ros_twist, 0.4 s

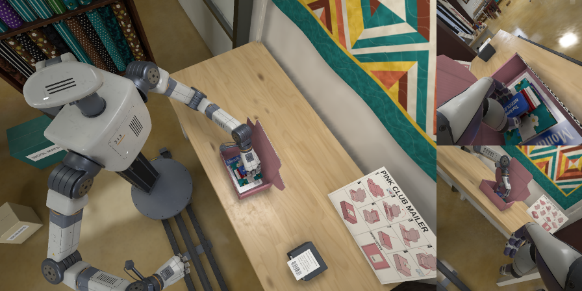R 441 -329 958, 8 15 -98, 46 87 17, 16, tips 9 10 125, 20 40 114, 5 42 112, -11 44 112, -28 57 109. L 552 170 856, 4 3 -100, -71 71 -1, 40, tips 16 -14 124, 22 -69 125, 4 -69 125, -12 -68 121, -27 -88 110. Base. Camera 592 -228 2021, -18 36 -92, 92 39 -2

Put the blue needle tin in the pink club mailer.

right_twist: {linear: {x: 0.000, y: 0.000, z: 0.000}, angular: {x: 0.00, y: 0.00, z: 0.00}}
right_gripper: {position: 0.016}
right_thumb: {thumb_x: 0.000, thumb_y: 0.000, thumb_z: 0.000}
right_index: {index_x: 0.000, index_y: 0.000, index_z: 0.000}
right_middle: {middle_x: 0.000, middle_y: 0.000, middle_z: 0.000}
right_ring: {ring_x: 0.000, ring_y: 0.000, ring_z: 0.000}
right_little: {little_x: 0.000, little_y: 0.000, little_z: 0.000}
left_twist: {linear: {x: 0.000, y: 0.000, z: -0.008}, angular: {x: 0.00, y: 0.00, z: 0.00}}
left_gripper: {position: 0.025}
left_thumb: {thumb_x: -0.002, thumb_y: 0.044, thumb_z: 0.009}
left_index: {index_x: 0.000, index_y: -0.025, index_z: 0.008}
left_middle: {middle_x: 0.000, middle_y: -0.009, middle_z: 0.003}
left_ring: {ring_x: 0.000, ring_y: -0.003, ring_z: 0.001}
left_little: {little_x: 0.000, little_y: 0.000, little_z: 0.000}
cmd_vel: {linear: {x: 0.000, y: 0.000}, angular: {z: 0.000}}
